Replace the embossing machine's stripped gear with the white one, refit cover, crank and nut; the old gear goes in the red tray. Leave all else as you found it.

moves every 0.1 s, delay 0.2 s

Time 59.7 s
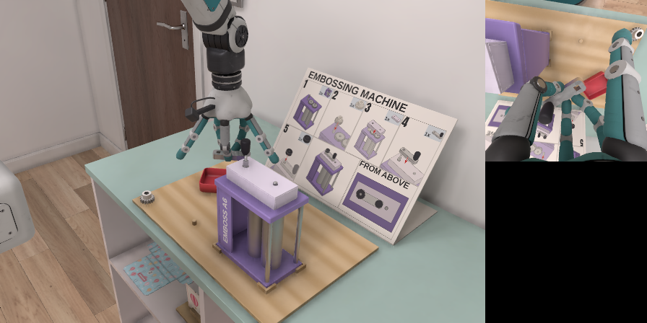C532 R494621454502600496509503600019t500481646i600467640m510514645r490514645l401468641e451482397

R497551504
R498548502
R499541501
R499533500
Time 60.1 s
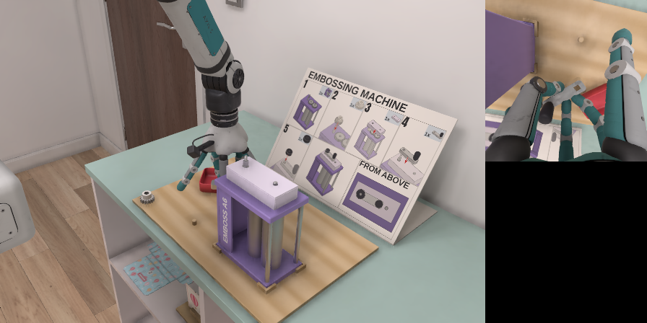C532 R492643457502600496506504600019t500481646i600467640m510514645r490514645l401468641e455499406

R500523499m498487495r501488495
R500515498
R500508499
R500505499
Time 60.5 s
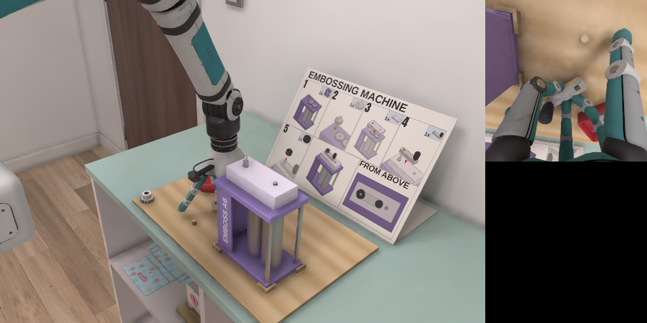C532 R492657457502600496506504600019t500481646i600467640m510514646r490514645l401468641e457511409

hold
hold
hold
Rt500509496m499494497r501494498
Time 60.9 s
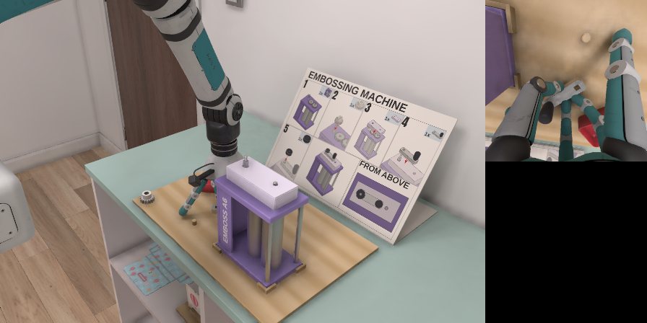C532 R492659457503600497506503600019t500481646i600467640m510513646r490514646l401468641e457513410

Rt500499500m500499500r500499500
Rm500501500r500501500
Rm501501500r499501500
Rt500500499
Rm501501500r498501500
Rt500496500i501500499m504504500r496504500l499500499
Rt500491500i506498495m508510500r494507500l494498495
Rt500491500i509497493m508511500r495507500l491497493
Rt500496500i508497493m505507500l491497493
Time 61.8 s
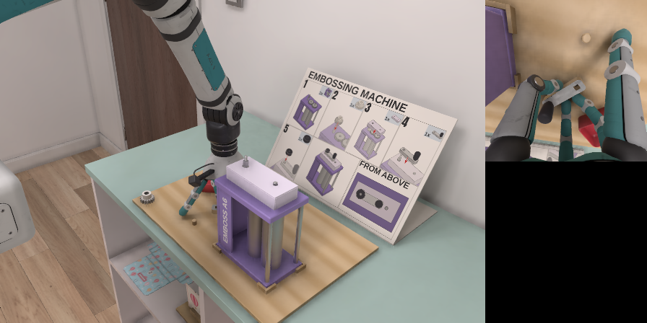C532 R492659457503600497506503600027t500477646i600468640m512516646r488517646l401468641e457513410

Ri506498495m503504501
R500495499t500498500i504499497m504505501r497504500l492497493
R500490499t500494500i505499496m506508501r495506500l492497493
R500481499t500490500i504499497m506508500r494508500
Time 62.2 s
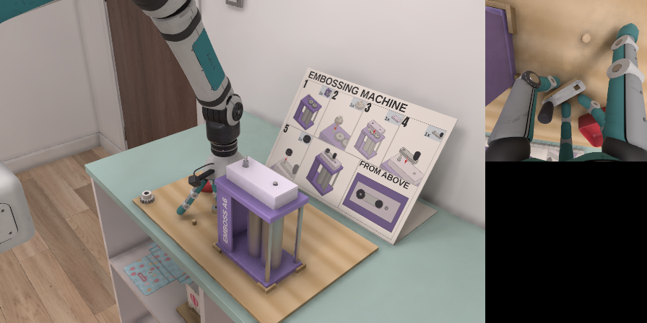C532 R492659457503600497506503600043t500471646i605466636m518524646r483523646l395466636e457513410

R500473498t500489500i504499496m505507500r493509500
R500464498t500489500i504499496m505507500r493510500
R500458498t500492500m504506500
R501452496
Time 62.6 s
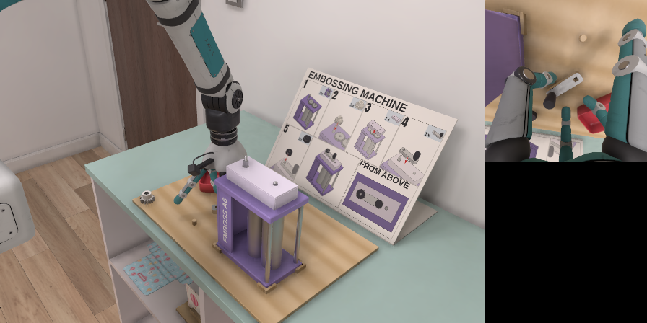C532 R492650457503600497506503600064t500460646i610465632m524533646r477532646l388463630e456507408

R502448494i501499499
R504446490
R506447486
R509450482500504500500
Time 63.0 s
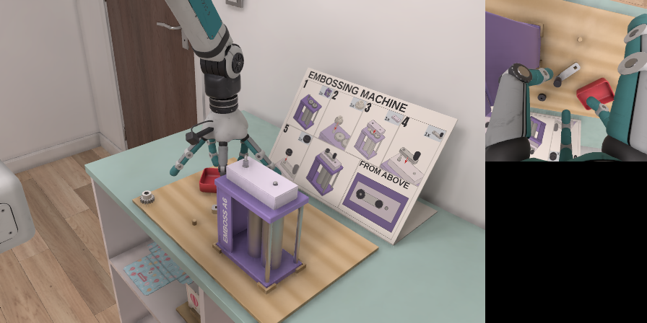C532 R493629456503600497506503600077t500453646i613463629m527538646r473537646l388463630e453492403

R510453479500508501500
R511457475501515501500
R513462472501520500500
R514468468501523500500
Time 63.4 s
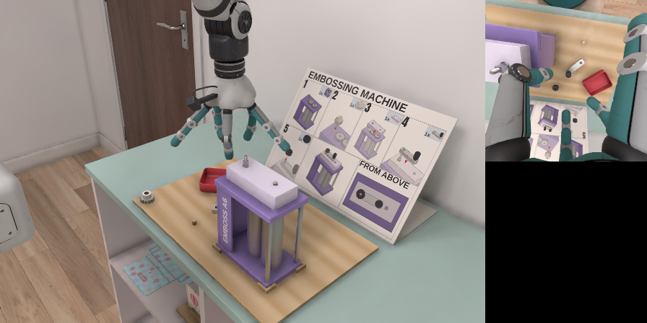C532 R496609448502600498514502599077t500453646i613463629m528538646r473537646l388463630e450477393

R515473466501525501500
R517480464501526501500
R518487463500525501500
R517495464500521501500
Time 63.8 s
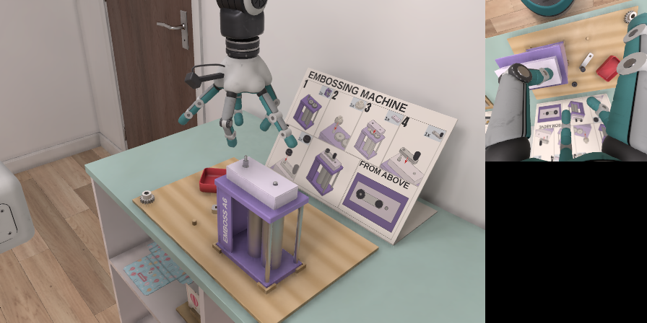C532 R502596435501600499547500588077t500453646i613463629m528538646r473537646l388463630e449467381

R515502468500517500500
R510510476500513500500
R507516483500509500500
R504520490500506500500
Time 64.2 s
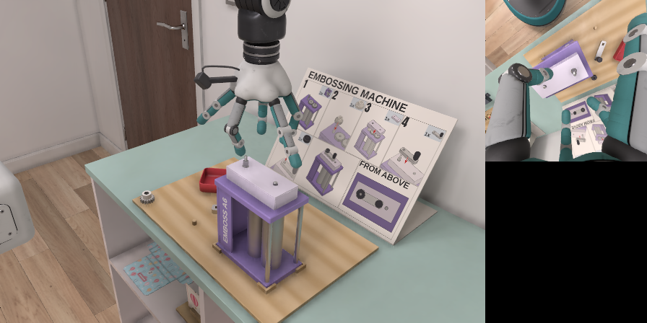C532 R509595421500600500571500570077t500453646i613463629m528538646r473537646l388463629e451464373

R501522496500503500500
R499525499
R499526499
R500520499
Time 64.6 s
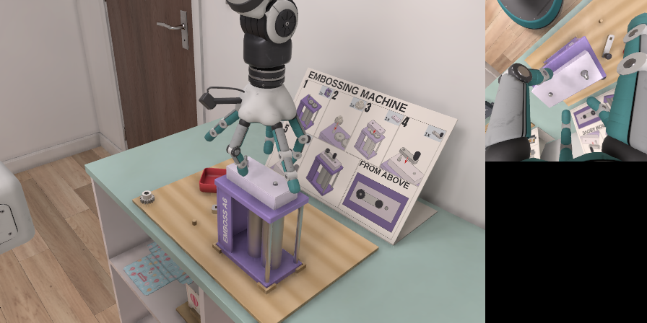C532 R510604418500600500576501565077t500453646i613463629m528538646r473537646l388463629e455467374

R500513499
R500507499
R499504498
R500501499
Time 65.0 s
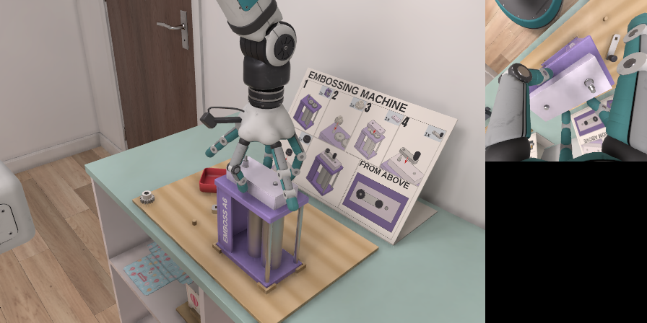C532 R510612418500600499576501565077t500453646i613463629m528538646r473537646l388463629e459471377

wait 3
Rt500503500m498497500r502498500
Rt500507500m496494500r504495500
Rt500510500m494492500r505492500
Rt500511500m494491500r506491500
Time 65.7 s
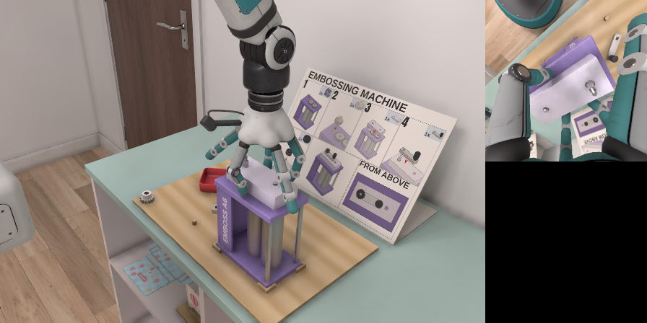C532 R511613418500600500576500565077t500454646i613463629m527538646r473537646l388463629e459472378

Rt500510500m494491500r506491500
Rt500505498i498501502m498497498r502497499l501500501
Rt500511495i494502505m495492496r505493497l504501503
Rt500516492m492489494r507489494l507502506
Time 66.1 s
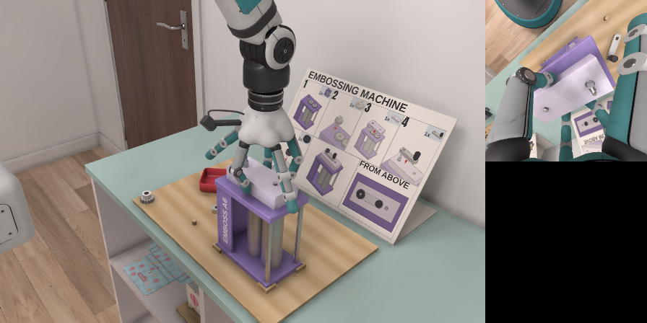C532 R511613418500600500576500565062t500462648i613463629m523532647r477531647l388463629e459472378

R500498499i494502505l506502505
R499495499t500517493i494502505m492487495r508488495l506502505
R499489499t500517494i494502505l506502505
R500484499i494502504l506502505
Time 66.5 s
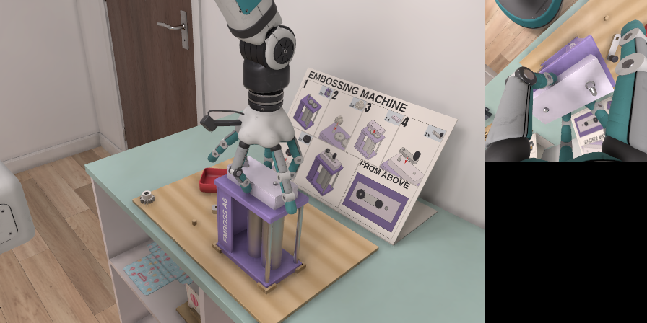C532 R511613418500600499576500565060t500463646i607465634m522531646r478531646l393465634e459472378

R500481498i494502504l506502504
R499479498i494502504r507487496l503501502
R500479499i493502504
R500481499i493502504l502501501
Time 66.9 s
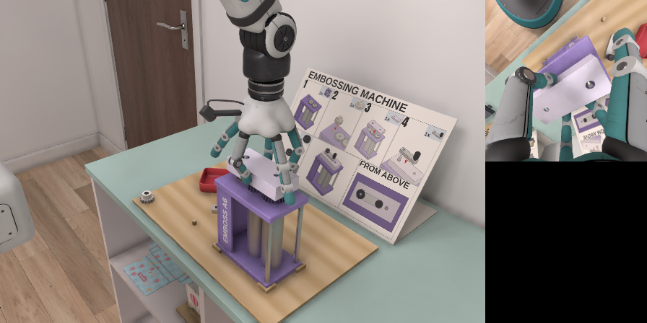C532 R510607418500600500576500565060t500463646i600467639m522531646r478531646l400467640e457469376

R500486499
R500490499i496502502l503501502
R500494499m493486495l503501502
hold
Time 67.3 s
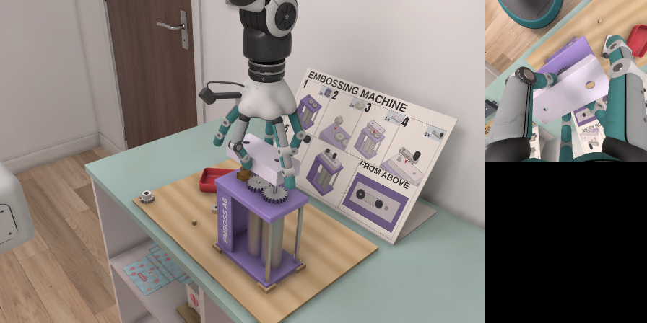C532 R511600418500600500576500565060t500463646i593470644m522531646r478531646l403468641e454465373

hold
hold
R501496499
R504492501
R512489505
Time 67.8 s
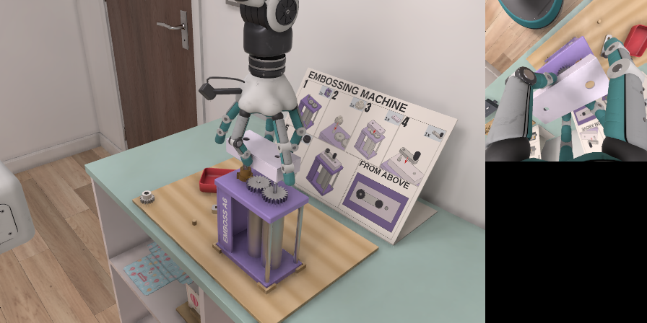C532 R511599418500600500576500565060t500462646i590471645m522531646r478531646l406469643e453465373

R521489510500499500500i499500501m494486496r506487495
R531493515500498500500
R538497519500497500500
R542504520500496500500
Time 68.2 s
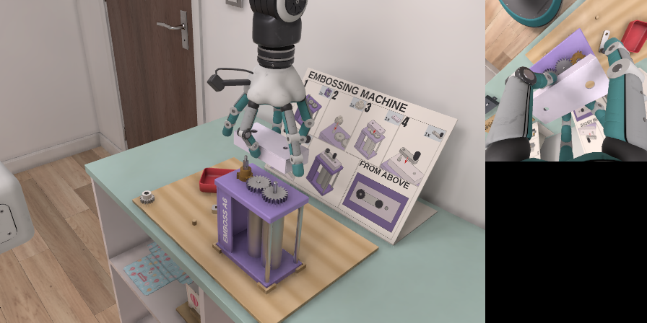C532 R516595421500600500576500565060t500462646i590471645m522531646r478531646l406469643e454466373

R543511520501496499500
R540519518501496499500
R535526516500495499500
R530534512500495499500i501500499r505486495
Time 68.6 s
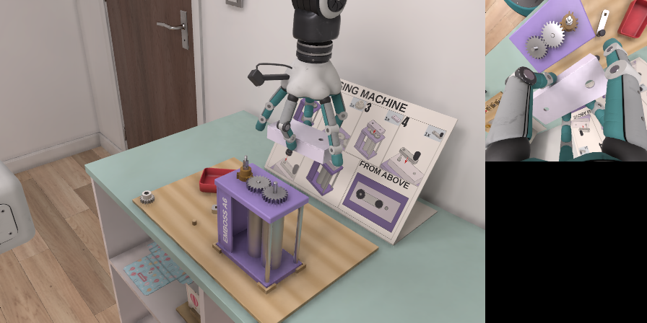C532 R533597430500600499572501569059t500462646i590471646m522531646r478531646l406469643e465478379

R525540509500495499500
R519546506501495499500
R513550503501495499500i499500500
R507552500500495499500
